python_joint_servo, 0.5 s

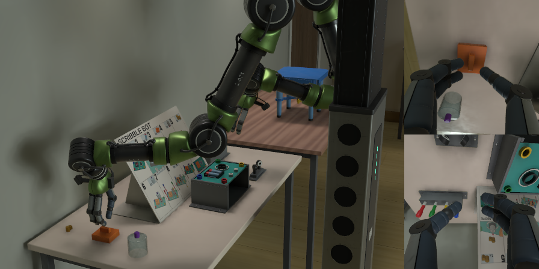R joints -24 -27 137 -44 -102 -81, 339 -200 954, 30 4 -95, -14 99 0, 30, tips 0 -24 146, 12 23 146, -12 23 146. L joints 27 19 70 37 -105 70, 528 378 826, -1 0 -100, 3 -100 0, 26, tips 0 22 146, 12 -21 147, -12 -21 147. Torso joints 694. Base. Camera -384 1571 1579, 42 -85 -32, -90 -43 -2
right.servo_j([-0.422, -0.472, 2.393, -0.774, -1.781, -1.406])
right.gripper.move(0.030)
right.move_thumb(0.000, -0.024, 0.146)
right.move_index(0.012, 0.023, 0.146)
right.move_middle(-0.012, 0.023, 0.146)
left.servo_j([0.472, 0.337, 1.215, 0.645, -1.839, 1.216])
left.gripper.move(0.026)
left.move_thumb(0.000, 0.022, 0.146)
left.move_index(0.012, -0.021, 0.147)
left.move_middle(-0.012, -0.021, 0.147)
torso.move(0.694)
base.move(0.000, 0.000, 0.000)

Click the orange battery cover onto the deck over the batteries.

right.move_index(0.012, 0.023, 0.147)
right.move_middle(-0.012, 0.023, 0.147)
left.servo_j([0.476, 0.339, 1.167, 0.642, -1.792, 1.186])
left.gripper.move(0.025)
left.move_middle(-0.012, -0.021, 0.146)
